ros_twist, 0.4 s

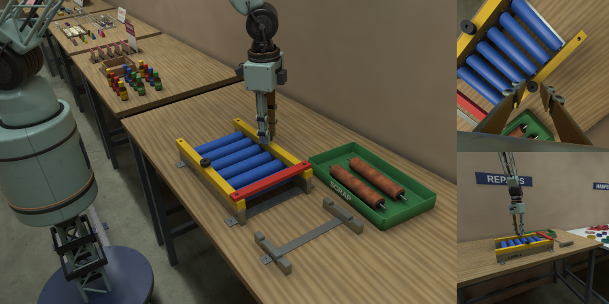R 642 -430 114, 0 0 -100, 81 59 0, 43. Base. Camera 71 -1301 715, 37 76 -54, 86 -49 -10

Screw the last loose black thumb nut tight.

twist: {linear: {x: -0.001, y: -0.001, z: 0.000}, angular: {x: -0.01, y: 0.00, z: -0.71}}
gripper: {position: 0.001}
cmd_vel: {linear: {x: 0.000, y: 0.000}, angular: {z: 0.000}}
